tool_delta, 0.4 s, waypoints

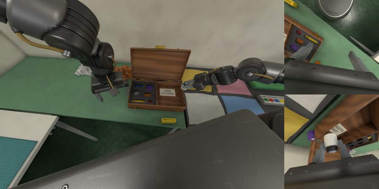R 290 484 408, -53 77 37, -57 1 -82, 39. L -126 365 241, 0 100 0, -96 0 -29, 110. Base. Camera 612, 0 83 56, 100 0 0

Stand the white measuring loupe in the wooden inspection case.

R412596576499500500462 L500500500 B500500500
